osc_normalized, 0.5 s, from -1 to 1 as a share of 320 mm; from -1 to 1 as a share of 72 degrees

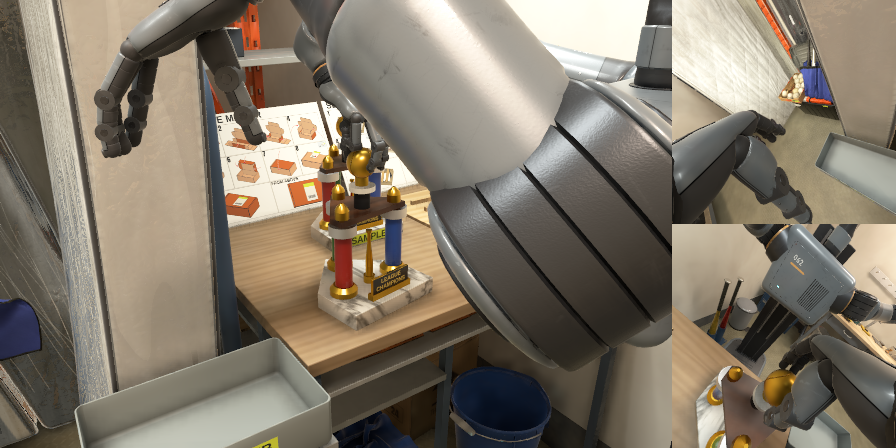R 492 39 269, 0 0 -100, -100 7 0, 60, tips 17 8 124, 27 85 125, 6 85 125, -13 40 66. L 291 441 408, 0 -1 -100, -64 -77 1, 96, tips 17 13 122, 29 -106 123, 6 -107 125, -18 -107 121. Base. Camera -162 645 509, 71 -59 -38, -65 -76 -3

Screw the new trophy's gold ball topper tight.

[0.000, 0.000, 0.000, 0.000, 0.000, 0.000, -0.01, 0.000, 0.017, 0.000, 0.000, -0.017, 0.000, 0.000, -0.006, 0.000, 0.000, 0.000, 0.000, 0.000, 0.000, 0.000, 0.000, 0.000, 0.000, -1.00, 0.000, 0.000, 0.000, 0.000, 0.000, 0.000, 0.000, 0.000, 0.000, 0.000, 0.000, 0.000, 0.000, 0.000, 0.000]
